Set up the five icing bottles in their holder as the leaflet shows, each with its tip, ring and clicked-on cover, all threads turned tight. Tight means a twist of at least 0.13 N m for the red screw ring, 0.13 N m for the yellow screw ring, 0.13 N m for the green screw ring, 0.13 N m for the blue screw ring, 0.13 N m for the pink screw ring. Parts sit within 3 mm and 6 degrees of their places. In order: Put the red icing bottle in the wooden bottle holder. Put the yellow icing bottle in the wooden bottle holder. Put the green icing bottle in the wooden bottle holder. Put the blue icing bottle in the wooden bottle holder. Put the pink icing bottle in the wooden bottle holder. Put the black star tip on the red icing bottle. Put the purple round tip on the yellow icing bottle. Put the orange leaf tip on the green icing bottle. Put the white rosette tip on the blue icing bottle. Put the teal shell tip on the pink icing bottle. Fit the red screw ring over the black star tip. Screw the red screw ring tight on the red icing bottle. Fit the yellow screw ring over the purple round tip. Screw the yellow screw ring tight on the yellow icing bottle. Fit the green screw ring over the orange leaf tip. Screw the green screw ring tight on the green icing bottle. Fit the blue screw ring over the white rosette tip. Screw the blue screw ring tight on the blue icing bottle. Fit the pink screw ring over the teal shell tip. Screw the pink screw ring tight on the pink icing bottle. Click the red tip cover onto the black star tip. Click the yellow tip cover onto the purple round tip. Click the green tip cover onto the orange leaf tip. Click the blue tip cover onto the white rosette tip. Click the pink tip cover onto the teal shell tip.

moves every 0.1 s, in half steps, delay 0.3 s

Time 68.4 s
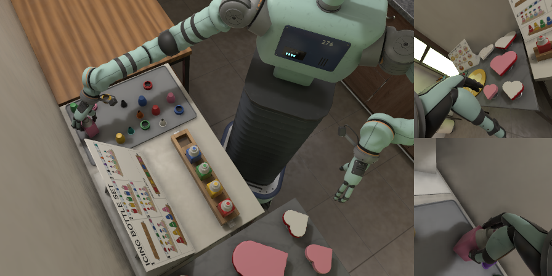C564 R406768393500600500428500430039t513514604i518566605m503566605e481721454 L614723327500600500530500595081t513510603i518411604m503410605e694660346

R548450497500480500500e510504527
R568460494500472500500
R578470493500468498500
R582478493500466498500
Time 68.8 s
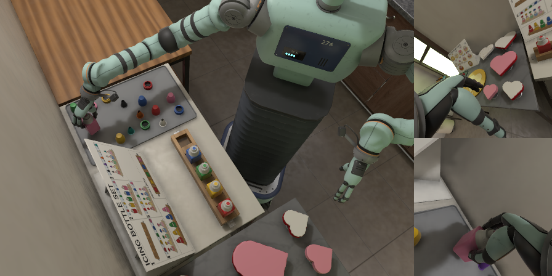C564 R410760392499600500433499426038t513513604i517565605m503565605e480720457 L614723327500600500530500595081t513510603i518411604m503410605e694660346

R584484493500464498500
R584490493498464498500
R584492493498464498500
R584492493500464498500e515504521
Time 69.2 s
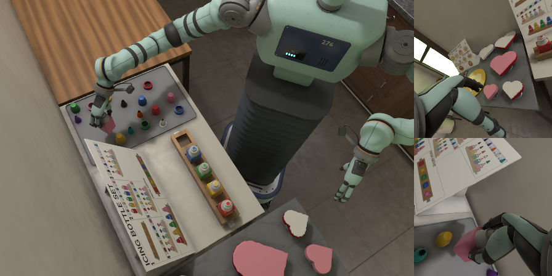C564 R427755391499600500452500412038t513513604i517564605m503565605e484722465 L614723327500600500530500595081t513510603i518411604m503410605e694660346

R584494493500466498500e515504517
R584494493500466498500e511502515
R584492493500464498500e509500513
R584492493500464498500
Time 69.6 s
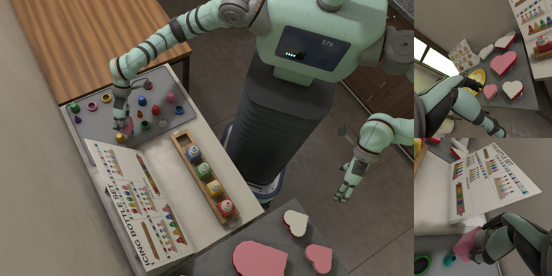C564 R445753389499600500477499403038t513513604i517564605m503565605e488723471 L614723327500600500530500595081t513510603i518411604m503410605e694660346

R584492493500464498500
R582492493500464498500
R582492493500464498500e502502502
R584494493500466498500e504504498
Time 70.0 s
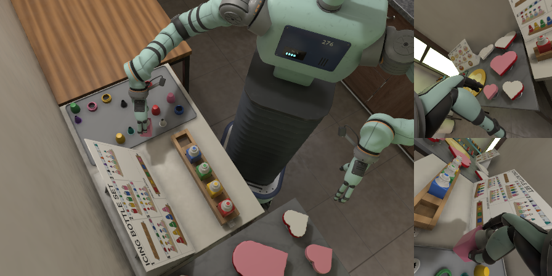C564 R463753387499600500504500400038t513513604i517564605m503565605e490723474 L614723327500600500530500595081t513510603i518411604m503410605e694660346

R584494493500466498500e500502494
R580494493500466498500e498504492
R574500494500468498500t500522495i500487498m501493498
R558510495500474500500
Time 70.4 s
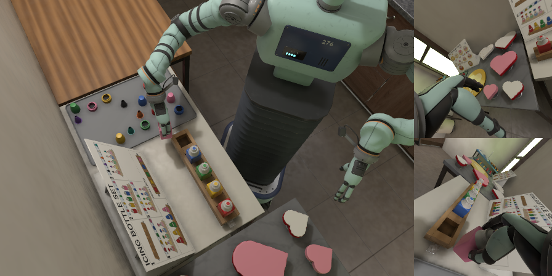C564 R481752385500600500530500405038t513513604i517564605m503565605e491723475 L614723327500600500530500595081t513510603i518411604m503410605e694660346

R536522498500484500500
R518522501
R506508502500498498500
hold
